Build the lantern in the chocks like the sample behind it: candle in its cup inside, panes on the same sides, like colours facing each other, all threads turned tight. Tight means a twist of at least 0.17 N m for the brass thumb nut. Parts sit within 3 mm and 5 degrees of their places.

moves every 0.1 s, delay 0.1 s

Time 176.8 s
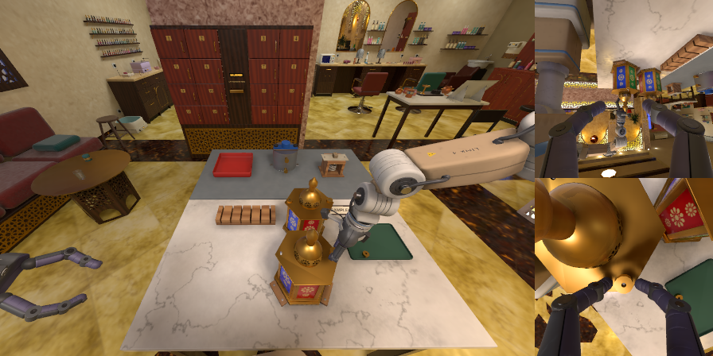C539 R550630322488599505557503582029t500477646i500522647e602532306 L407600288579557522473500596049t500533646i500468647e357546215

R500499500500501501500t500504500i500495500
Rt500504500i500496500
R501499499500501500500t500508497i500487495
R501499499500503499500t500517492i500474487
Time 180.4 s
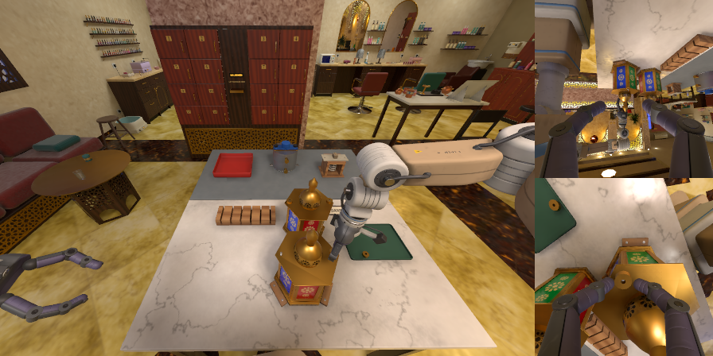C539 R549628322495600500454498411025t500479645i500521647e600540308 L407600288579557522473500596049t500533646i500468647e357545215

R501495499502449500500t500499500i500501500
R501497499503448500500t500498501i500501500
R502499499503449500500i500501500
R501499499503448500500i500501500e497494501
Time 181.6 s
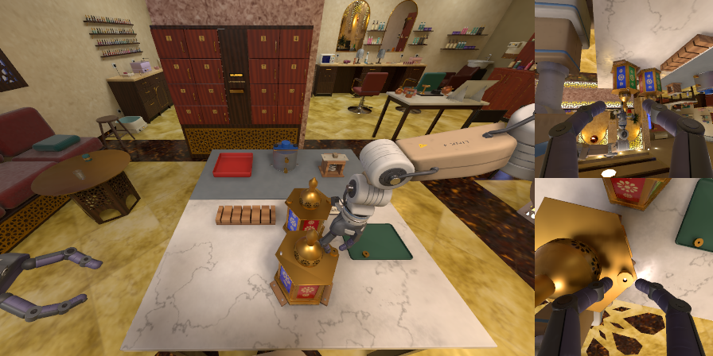C539 R549627322494600501596505528029t500477646i500523647e599532307 L407600288579557522473500596049t500533646i500468647e357546215

R502506498508450503500e509501496
R502507498507455505500e513502494
R502506499506463505500
R502504499504474504500
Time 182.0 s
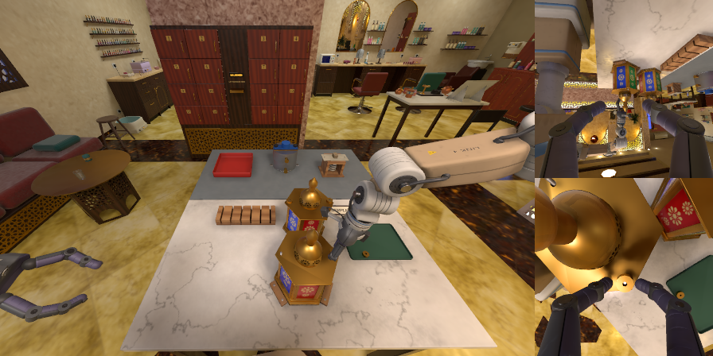C539 R549630322487599505554503584029t500477646i500523647e602532306 L407600288579557522473500596049t500533646i500468647e357546215

R502501499502485503500
R501500499501492502500
hold
R501499499500500500500
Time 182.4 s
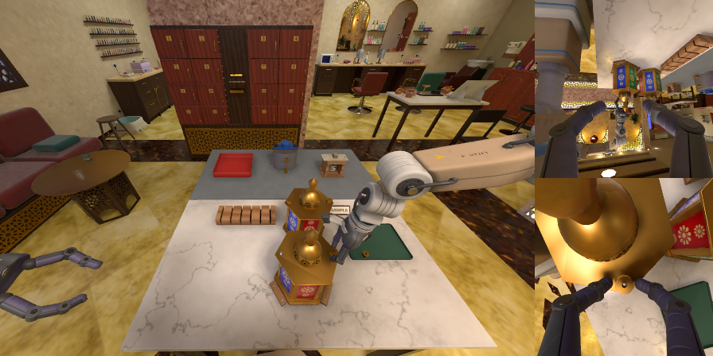C539 R549631322483598504535502594029t500477646i500523647e606534304 L407600288579557522473500596049t500533646i500468647e357546215

hold
Rt500505500i500495500
R501499500500501500500
R502498500t500505500i500495500
R502498499500501499500t500501499i500498499
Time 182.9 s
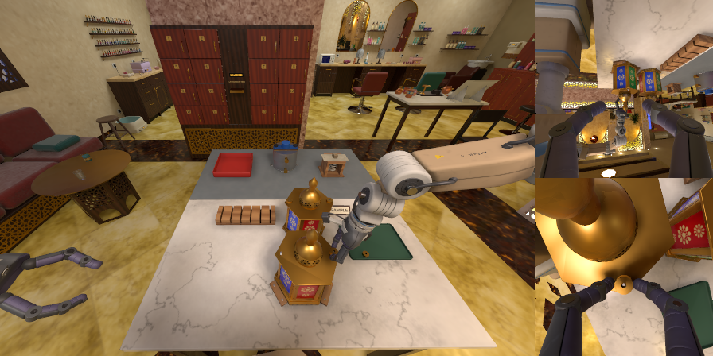C539 R549631322483598504536502593022t500481646i500519647e606534304 L407600288579557522473500596049t500533646i500468647e357546215

Rt500510496i500485494
R501499499500501500500t500520491i500473487
R501499499500503500500t500525488i500465481
R501498499499509499500
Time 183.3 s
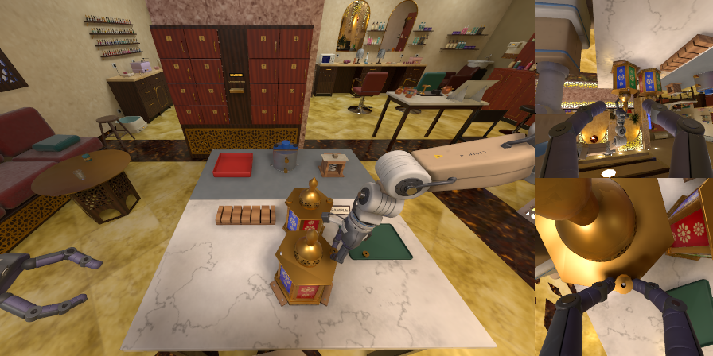C539 R549631322484599504537502593017t500482645i500517646e606533304 L407600288579557522473500596049t500533646i500468647e357546215

R501498499498517498500t500525488
R500498499495532496500
R500498500493544494500
R500498500492552495500
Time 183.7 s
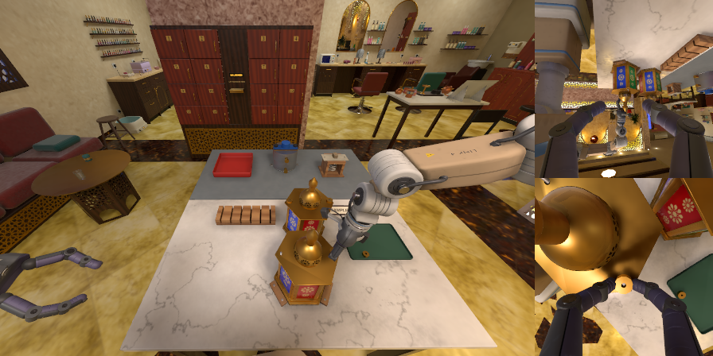C539 R549631322490599504568504573017t500483645i500516646e602534306 L407600288579557522473500596049t500533646i500468647e357546215

R501498500493554498500e489502505
R501498499495555500500
R501499499497555500500
R501499499497554500500
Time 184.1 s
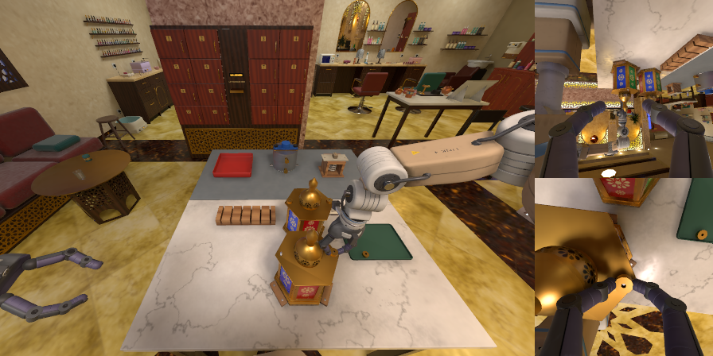C539 R549631322495600500600505499017t500483645i500516646e598535308 L407600288579557522473500596049t500533646i500468647e357546215

R501498499497555500500
R501498499497555500500e501503500
R501499499498554500500
R501498499498555500500t500523489i500467483
